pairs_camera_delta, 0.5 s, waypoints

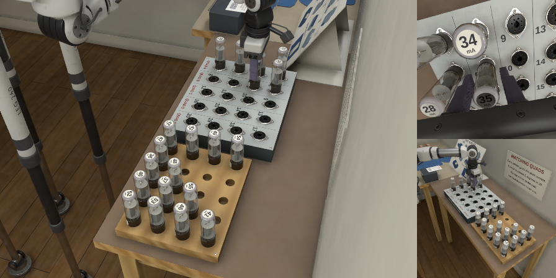R 134 -194 1298, 3 72 69, -30 67 -68, 42. Base. Camera 861, -1 -72 -69

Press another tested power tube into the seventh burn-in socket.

position x=+0 y=-32 z=-33 | base forward=+0 left=+0 turn_left=+0.0
